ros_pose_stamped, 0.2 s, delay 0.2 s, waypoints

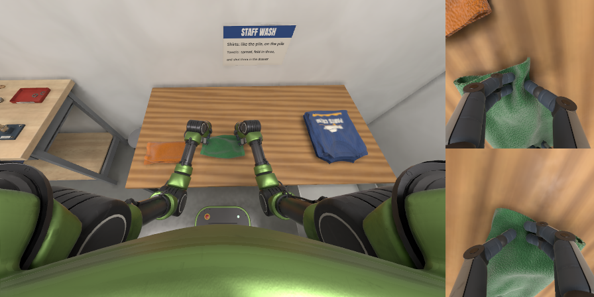R 569 -107 840, -3 -1 -100, -88 -47 3, 13, tips 0 -14 143, 12 15 145, -12 17 144. L 577 99 842, 0 0 -100, 92 -40 0, 16, tips 0 16 144, 12 -16 145, -12 -18 145. Base. Head 0 63. Camera 94 0 1664, 45 0 -89, 0 -100 0
right_pose: {position: {x: 0.5694, y: -0.1075, z: 0.8396}, orientation: {x: 0.856, y: -0.517, z: -0.010, w: 0.011}}
right_gripper: {position: 0.0132}
right_thumb: {thumb_x: 0.0000, thumb_y: -0.0143, thumb_z: 0.1431}
right_index: {index_x: 0.0115, index_y: 0.0150, index_z: 0.1449}
right_middle: {middle_x: -0.0115, middle_y: 0.0171, middle_z: 0.1439}
left_pose: {position: {x: 0.5775, y: 0.0990, z: 0.8418}, orientation: {x: 0.836, y: 0.549, z: -0.001, w: 0.001}}
left_gripper: {position: 0.0161}
left_thumb: {thumb_x: 0.0000, thumb_y: 0.0160, thumb_z: 0.1436}
left_index: {index_x: 0.0115, index_y: -0.0161, index_z: 0.1451}
left_middle: {middle_x: -0.0115, middle_y: -0.0183, middle_z: 0.1453}
base: {forward: 0.0000, left: 0.0000, turn_left: 0.000}
head: {pan: -0.002, tilt: 1.099}

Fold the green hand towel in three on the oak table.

right_pose: {position: {x: 0.5695, y: -0.1064, z: 0.8356}, orientation: {x: 0.856, y: -0.517, z: -0.009, w: 0.010}}
right_gripper: {position: 0.0000}
right_thumb: {thumb_x: 0.0000, thumb_y: -0.0004, thumb_z: 0.1377}
right_index: {index_x: 0.0115, index_y: 0.0026, index_z: 0.1414}
right_middle: {middle_x: -0.0115, middle_y: 0.0038, middle_z: 0.1411}
left_pose: {position: {x: 0.5775, y: 0.0966, z: 0.8382}, orientation: {x: 0.837, y: 0.548, z: 0.000, w: -0.001}}
left_gripper: {position: 0.0000}
left_thumb: {thumb_x: 0.0000, thumb_y: -0.0008, thumb_z: 0.1367}
left_index: {index_x: 0.0115, index_y: -0.0026, index_z: 0.1410}
left_middle: {middle_x: -0.0115, middle_y: -0.0028, middle_z: 0.1411}
base: {forward: 0.0000, left: 0.0001, turn_left: 0.000}
